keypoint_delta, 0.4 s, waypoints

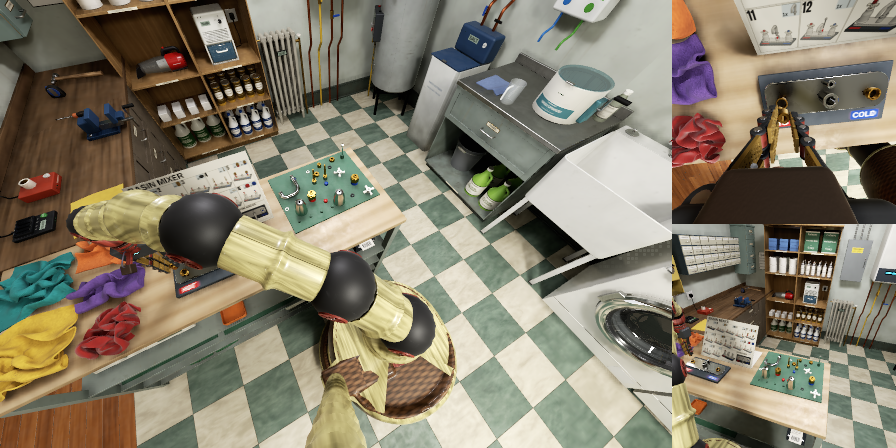R -557 728 263, 0 100 0, 93 0 37, 18. Base. Camera 859, 1 86 50, 100 -1 0

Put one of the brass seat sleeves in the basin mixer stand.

R495536500508500503493500497 B500500500
